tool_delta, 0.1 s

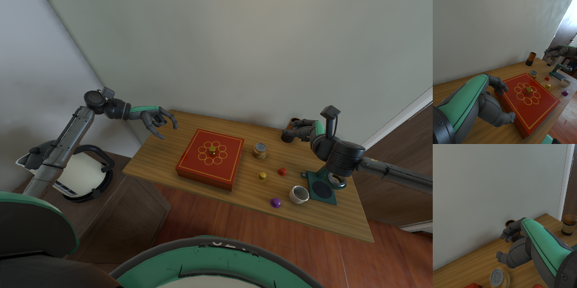R 264 368 375, -48 58 66, 81 0 59, 29, tips 15 25 124, 23 69 125, 6 69 125, -10 40 66, -21 39 60. L -180 378 377, 60 69 -39, -55 1 -83, 50, tips 15 -14 125, 24 -79 126, 6 -79 126, -10 -41 66, -22 -39 59. Base. Head 8 48. Camera 543, 0 77 64, 100 1 0

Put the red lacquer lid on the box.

R500500500500500500501t499499500r500500500l500500500 L491510482503513497499i500500500m500500500r500500500l501500500 B500500500
